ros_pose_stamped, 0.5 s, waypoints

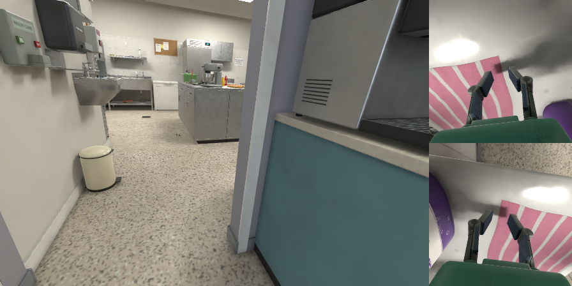R 649 -111 881, 0 0 -100, -100 8 0, 31. L 667 135 882, 0 -1 -100, 100 -8 0, 31. Base. Camera -1717 4615 1046, -30 -89 -34, -95 30 5
right_pose: {position: {x: 0.6485, y: -0.1114, z: 0.8810}, orientation: {x: 0.680, y: -0.734, z: 0.001, w: 0.001}}
right_gripper: {position: 0.0313}
left_pose: {position: {x: 0.6667, y: 0.1352, z: 0.8820}, orientation: {x: 0.733, y: 0.680, z: -0.001, w: 0.003}}
left_gripper: {position: 0.0311}
base: {forward: 0.0000, left: 0.0000, turn_left: 0.000}

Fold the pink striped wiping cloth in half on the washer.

right_pose: {position: {x: 0.6485, y: -0.1106, z: 0.8629}, orientation: {x: 0.680, y: -0.734, z: 0.001, w: 0.001}}
left_pose: {position: {x: 0.6660, y: 0.1371, z: 0.8632}, orientation: {x: 0.733, y: 0.680, z: -0.001, w: 0.003}}
base: {forward: 0.0000, left: -0.0001, turn_left: 0.000}
